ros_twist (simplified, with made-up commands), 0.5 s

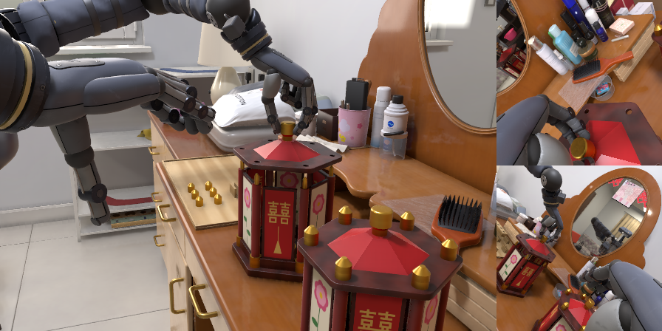R 401 -330 322, 33 37 -86, 58 64 50, 96, tips 15 -12 123, 21 106 124, 4 106 125, -13 107 122, -28 104 102. L 595 58 255, 0 0 -100, -99 14 0, 18, tips 15 -30 124, 24 -63 125, 6 -62 125, -10 -42 56, -22 -42 51. Base. Camera 464 -749 462, 7 94 -32, 100 -7 1

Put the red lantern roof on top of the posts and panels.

right_twist: {linear: {x: 0.000, y: 0.000, z: 0.000}, angular: {x: 0.00, y: 0.00, z: 0.00}}
right_gripper: {position: 0.096}
right_thumb: {thumb_x: 0.000, thumb_y: 0.000, thumb_z: 0.000}
right_index: {index_x: 0.000, index_y: 0.000, index_z: 0.000}
right_middle: {middle_x: 0.000, middle_y: 0.000, middle_z: 0.000}
right_ring: {ring_x: 0.000, ring_y: 0.000, ring_z: 0.000}
right_little: {little_x: 0.000, little_y: 0.000, little_z: 0.000}
left_twist: {linear: {x: -0.001, y: 0.000, z: -0.013}, angular: {x: 0.03, y: -0.03, z: 0.00}}
left_gripper: {position: 0.003}
left_thumb: {thumb_x: 0.000, thumb_y: 0.000, thumb_z: 0.000}
left_index: {index_x: 0.000, index_y: 0.000, index_z: 0.000}
left_middle: {middle_x: 0.000, middle_y: 0.000, middle_z: 0.000}
left_ring: {ring_x: 0.000, ring_y: 0.000, ring_z: 0.000}
left_little: {little_x: 0.000, little_y: 0.000, little_z: 0.000}
cmd_vel: {linear: {x: 0.000, y: 0.000}, angular: {z: 0.000}}
